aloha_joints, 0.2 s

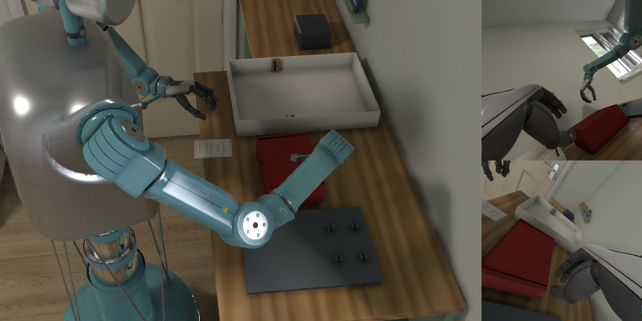R joints 47 27 -39 75 64 -65 -32, 565 -164 935, 2 3 -100, 59 81 4, 16, tips 15 31 124, 21 63 125, 4 63 125. L joints 23 63 -77 100 47 45 8, 369 177 922, 46 -70 -54, -48 31 -82, 36, tips 15 -21 124, 21 -72 125, 4 -72 125. Torso joints 390. Base. Camera -44 -1002 2049, 28 62 -73, 92 -39 1
[0.403, 1.100, -1.342, 1.741, 0.819, 0.788, 0.142, 0.37, 0.015, -0.021, 0.124, 0.021, -0.072, 0.125, 0.004, -0.072, 0.125, 0.827, 0.476, -0.674, 1.308, 1.117, -1.128, -0.555, 0.17, 0.015, 0.031, 0.124, 0.021, 0.063, 0.125, 0.004, 0.063, 0.125, 0.390, 0.000, 0.000, 0.000]

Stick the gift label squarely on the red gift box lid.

[0.405, 1.098, -1.343, 1.738, 0.818, 0.788, 0.145, 0.37, 0.015, -0.021, 0.124, 0.021, -0.072, 0.125, 0.004, -0.072, 0.125, 0.828, 0.474, -0.674, 1.302, 1.118, -1.126, -0.557, 0.17, 0.015, 0.031, 0.124, 0.021, 0.063, 0.125, 0.004, 0.063, 0.125, 0.390, -0.011, -0.037, 0.107]
